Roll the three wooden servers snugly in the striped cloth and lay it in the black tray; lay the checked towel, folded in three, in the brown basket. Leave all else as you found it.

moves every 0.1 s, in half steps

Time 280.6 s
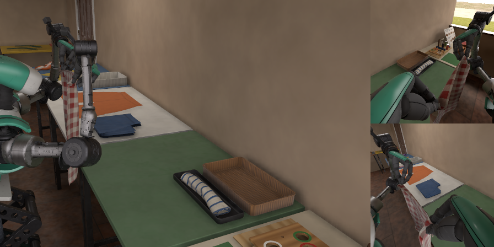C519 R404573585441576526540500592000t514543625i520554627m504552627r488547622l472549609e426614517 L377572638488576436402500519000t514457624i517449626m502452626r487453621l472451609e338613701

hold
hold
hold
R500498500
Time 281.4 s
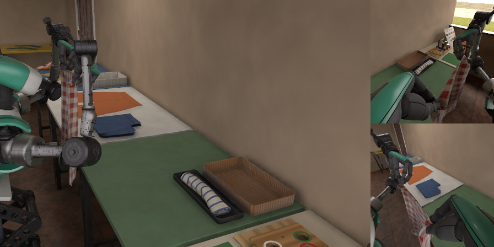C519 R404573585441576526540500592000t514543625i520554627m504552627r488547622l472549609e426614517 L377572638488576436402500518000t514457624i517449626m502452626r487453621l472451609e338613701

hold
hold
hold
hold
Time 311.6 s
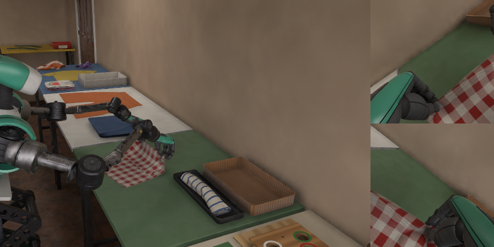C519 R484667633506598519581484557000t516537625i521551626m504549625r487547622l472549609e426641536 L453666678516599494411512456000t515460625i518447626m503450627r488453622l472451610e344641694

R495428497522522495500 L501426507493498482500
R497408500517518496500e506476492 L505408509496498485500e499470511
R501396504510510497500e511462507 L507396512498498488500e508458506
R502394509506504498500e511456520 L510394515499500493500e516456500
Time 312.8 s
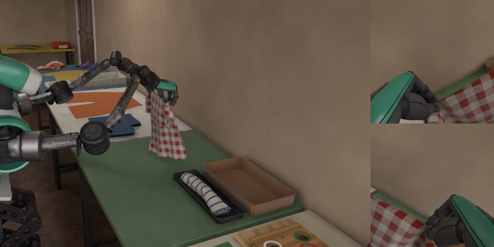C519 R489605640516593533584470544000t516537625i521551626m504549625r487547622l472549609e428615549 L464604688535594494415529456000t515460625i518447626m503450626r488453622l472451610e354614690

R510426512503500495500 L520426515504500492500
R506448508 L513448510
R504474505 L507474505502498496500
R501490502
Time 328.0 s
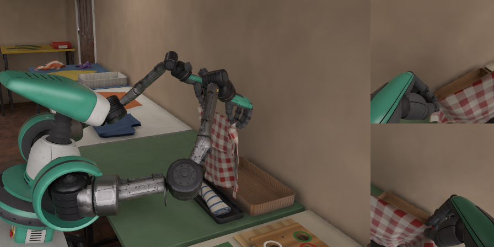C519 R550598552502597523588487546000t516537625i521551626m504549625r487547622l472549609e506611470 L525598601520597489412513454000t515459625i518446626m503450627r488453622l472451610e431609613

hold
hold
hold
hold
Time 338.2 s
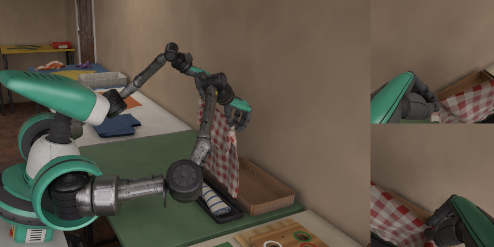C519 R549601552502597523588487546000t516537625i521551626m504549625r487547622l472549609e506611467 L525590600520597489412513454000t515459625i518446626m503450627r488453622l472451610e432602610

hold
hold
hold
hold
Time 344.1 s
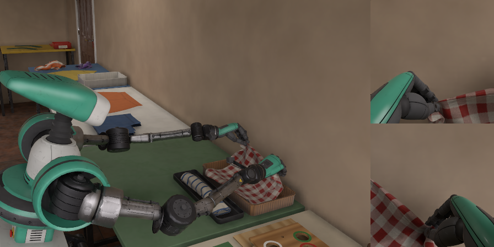C519 R596656577548566557561428532000t516537625i521550626m504549625r487547622l472549609e501645480 L572645625574567507439572468000t515460626i518447626m503450626r488453622l472451610e437639604

hold
hold
hold
hold
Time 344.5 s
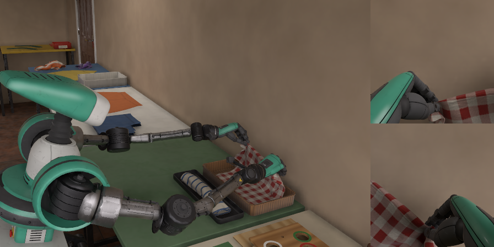C519 R596656577548566557561428532000t516537625i521550626m504549625r487547622l472549609e500645480 L572644625574566507439572467000t515460626i518447626m503450626r488453622l472451610e437639604

hold
hold
hold
hold
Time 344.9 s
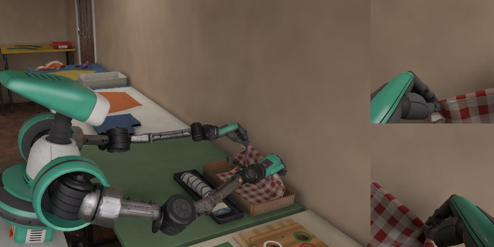C519 R596656577548566557561428532000t516537625i521550626m504549625r487547622l472549609e500645480 L572644625574566507439572467000t515460626i518447626m503450626r488453622l472451610e437639604

hold
hold
hold
R507490505 L511492504
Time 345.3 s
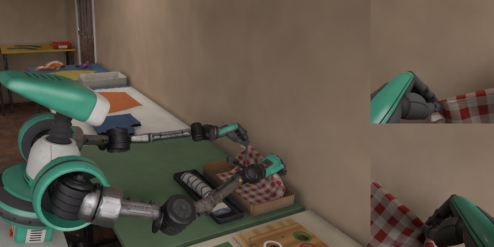C519 R596656577548566557561428532000t516537625i521550626m504549625r487547622l472549609e500645480 L572644625574566507439572467000t515460626i518447626m503450626r488453622l472451610e437639604

R514484507 L519490508
R507498502498500501500 L508508504501500502500
R493522495497500505500 L489534496499500506500
R480532488492500512500 L470544489495498512500
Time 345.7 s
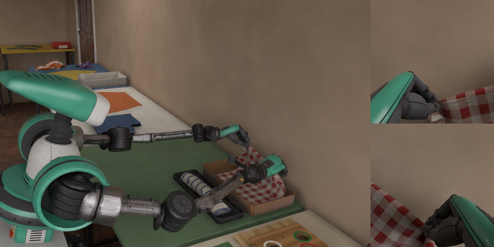C519 R597657577546569556563430533000t516537625i521550626m504549625r487547622l472549609e501643482 L572648625572569507437570467000t515460626i518447626m503450626r488453622l472451610e439638602

R470528486487502519500e512498461 L458542480492498519500e462518536
R466528481483502524500e512488461 L451542475490498526500e464506538
R465526482482502525500e511484470 L450544474489498530500
R466528481480502527500e509484477 L453546474488498533500
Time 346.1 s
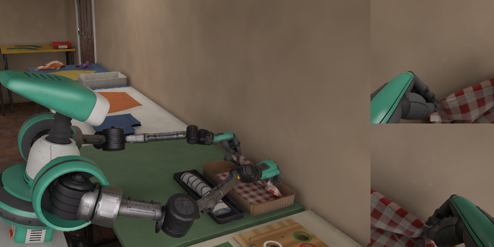C519 R589664573535581547574446539000t516537625i521550626m504549625r487547622l472549609e503642475 L562658620559581503426555461000t515460626i518446626m503450626r488453622l472451610e432641609

R468530483480502529500e507484486 L454546476487498534500
R469528484482502528500e505484493 L457542476487500531500
R469524484482500525500 L458542477489500530500
R469526484481500524500 L462542479490500529500
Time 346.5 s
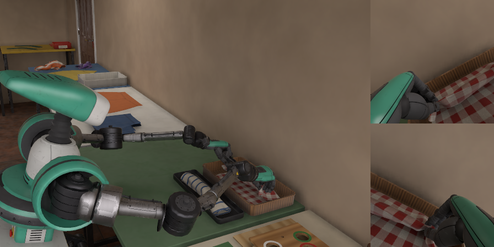C519 R582670569519592535583466544000t516537625i521551626m504549625r487547622l472549609e504639472 L553668615539592496417534456000t515459625i518446626m503450627r488453622l472451610e429641612

R470526486482500522500 L466538481490498529500
R474522488485500520500 L472532484491498523500
R478516489488500517500 L477526488494500518500
R488508495 L486516493496500511500
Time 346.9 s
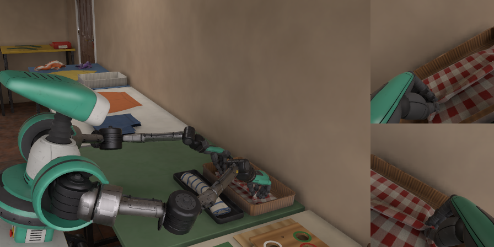C519 R577675567507596526587481546000t516537625i521551626m504549625r487547622l472549609e504638473 L547674612526596492413519454000t515459625i518446626m503450627r488453622l472451610e428641612

hold
hold
hold
R507486502505500493500 L509478505504502492500
R515470506510500484500 L519458510508502481500
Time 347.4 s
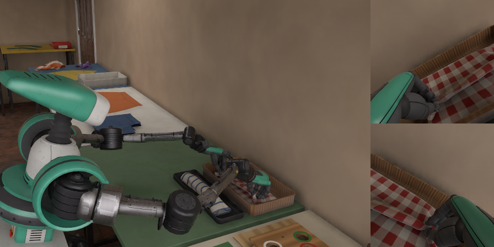C519 R577675567507596527587481546000t516537625i521551626m504549625r487547622l472549609e504638473 L547674612526596491413519455000t515459625i518446626m503450627r488453622l472451610e429641612

R520458509517500476500 L526442515510500474500
R523452512520498473500 L530440517511500470500
R526450512520498473500 L535434520510502468500
R529448513518498475500 L538434521511502470500
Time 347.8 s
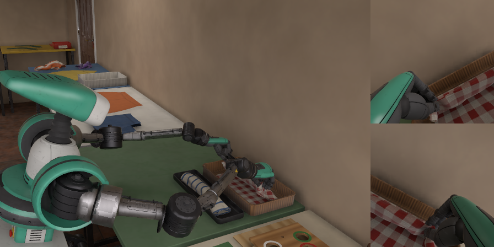C519 R583665569523589538581460543000t516537625i521551626m504549625r487547622l472549609e504638471 L554661616545589498419540458000t515459626i518446626m503450627r488453622l472451610e428640613

R528448516518498478500 L538432521511502473500
R528450516518500478500 L538434518510502474500e518480490
R528450516516500479500 L539432519508502475500e521478488
R528450516513498479500 L538434521509502477500e526478484
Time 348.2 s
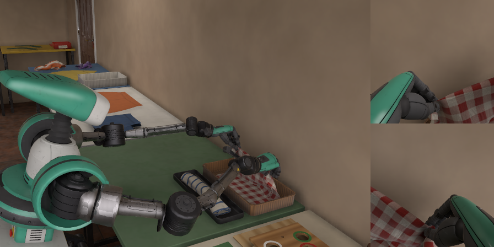C519 R589654573537579548573443538000t516537625i521551626m504549625r487547622l472549609e504638473 L563646621560580503427557462000t515460626i518446626m503450627r488453622l472451610e432637610

R527456514512498483500 L535444518508502481500e524482482
R526458512511498485500 L531450516506500482500e523480481
R523464512510500487500 L527456514506500485500
R523462512508500488500 L527454514506500485500
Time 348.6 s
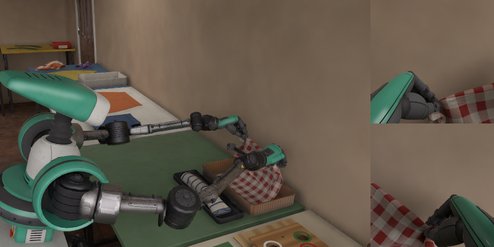C519 R595645576544571555565433535000t516537625i521550626m504549625r487547622l472549609e504636477 L570635624570571506434567466000t515460626i518446626m503450626r488453622l472451610e437632606

R517468512507500489500 L523462512504500489500
R518472509505500491500 L519468510504500492500
R511484504 L511482507503500495500
hold
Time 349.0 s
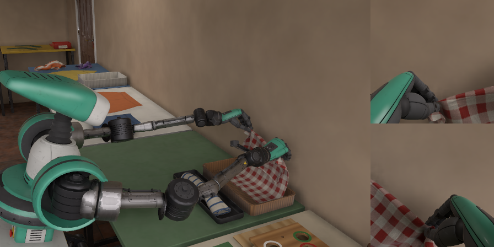C519 R599640578548566557561428532000t516537625i521550626m504549625r487547622l472549609e503633482 L574629626574567508439572468000t515460626i518446626m503450626r488453622l472451610e441628602

hold
hold
hold
hold
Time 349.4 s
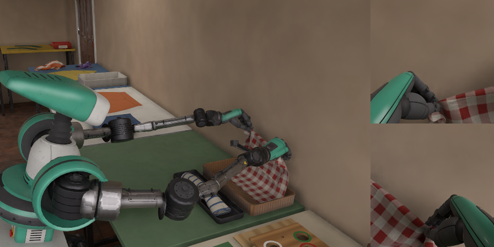C519 R599640578548566557561428532000t516537625i521550626m504549625r487547622l472549609e503633482 L574629627574566508439573468000t515460626i518446626m503450626r488453622l472451610e441628602

L500498500
hold
hold
hold
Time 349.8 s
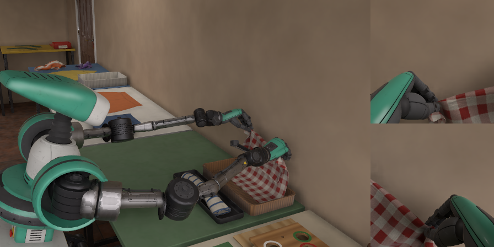C519 R599640578548566557561428532000t516537625i521550626m504549625r487547622l472549609e503633482 L575629627574566508439572468000t515460626i518446626m503450626r488453622l472451610e441628602

hold
hold
hold
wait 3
R485492491498500504500 L484492490498500504500
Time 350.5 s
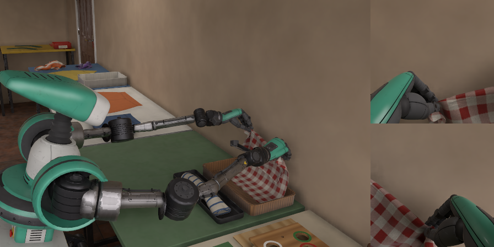C519 R599640578548566557561428532000t516537625i521550626m504549625r487547622l472549609e503633482 L575629627574566508439572468000t515460626i518446626m503450626r488453622l472451610e441628602

R469482484496500508500 L468482483496500508500
R457476476493500511500e514498445 L455476477495500512500
R451476475492500512500e512492446 L454476476495500512500
R454484476490502510500 L454484476495498512500
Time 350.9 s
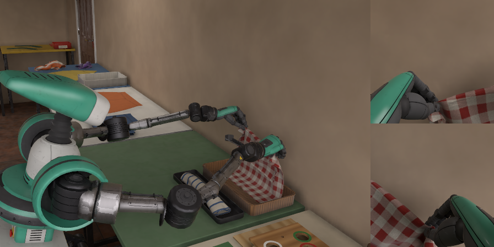C519 R591636574544572554566433535000t516537625i521550626m504549625r487547622l472549609e505633472 L567625622570572506434567466000t515460626i518446626m503450626r488453622l472451610e435629609

R457490476492502509500 L457492476495498512500
R458494477493500511500 L458494477495500512500
R458496477493500511500 L458496477496500511500
R458498477493500511500 L458496477496500511500e475494520
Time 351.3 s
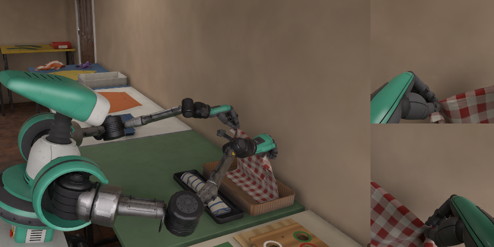C519 R582635569539577550571440537000t516537625i521550626m504549625r487547622l472549609e506634464 L558624617563577504429560463000t515460626i518446626m503450626r488453622l472451610e430630614

R458498477493500511500 L459496479496500511500
R462496479494500508500 L461494481496500511500
R468498483494500508500 L468498483496500511500
R481498490 L481498490
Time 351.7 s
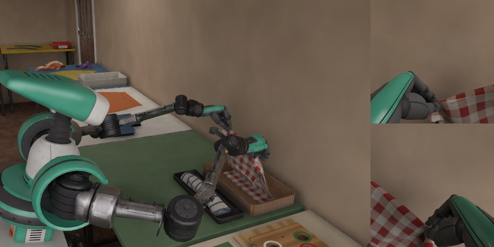C519 R575635566535581547574445539000t516537625i521551626m504549625r487547622l472549609e506633459 L550624614558581503426554461000t515459626i518446626m503450626r488453622l472451610e425629618

hold
hold
hold
hold
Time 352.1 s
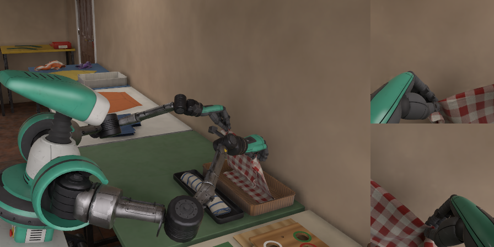C519 R573635565534582546575447540000t516537625i521551626m504549625r487547622l472549609e506633458 L549624613557582502425553461000t515459626i518446626m503450627r488453622l472451610e425629618

hold
hold
hold
hold
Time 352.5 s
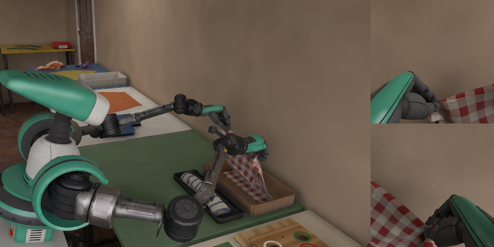C519 R573635565534582546575447540000t516537625i521551626m504549625r487547622l472549609e506633458 L549624613557582502425553461000t515459626i518446626m503450627r488453622l472451610e425629618

hold
hold
hold
hold
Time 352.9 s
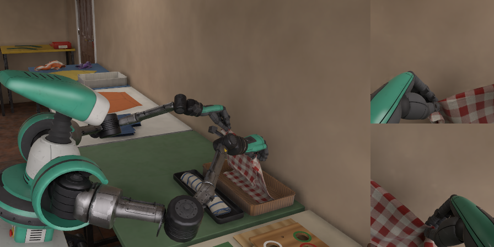C519 R573635565534582546575447540000t516537625i521551626m504549625r487547622l472549609e506633458 L549624613557582502425553461000t515459626i518446626m503450627r488453622l472451610e425629618

hold
hold
hold
hold
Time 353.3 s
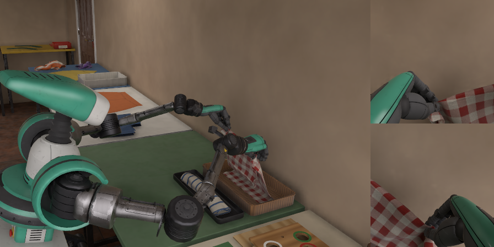C519 R573635565534582546575447540000t516537625i521551626m504549625r487547622l472549609e506633458 L549624613557582502425553461000t515459626i518446626m503450627r488453622l472451610e425629618

R497472500498500504500 L497472500498500504500
R494444499494500508500e507460515 L496442498496500508500
R493420498490500510500e508442525 L495416497496498514500
R493412498490502513500e504438533 L493410495496498517500
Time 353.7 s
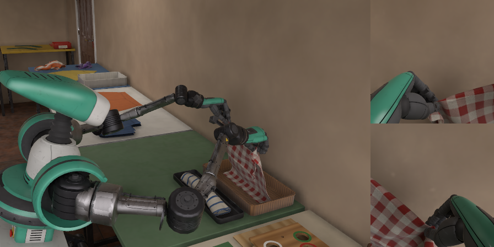C519 R572626565529585543578452541000t516537625i521551626m504549625r487547622l472549609e507627461 L548615613552585501422548459000t515459626i518446626m503450627r488453622l472451610e428623616

R493406498490502513500 L495402494494500518500
R490408498489502515500 L492406494493500516500
R480418491487500516500 L480414488494498518500
R465428482487500516500 L465428482494498518500
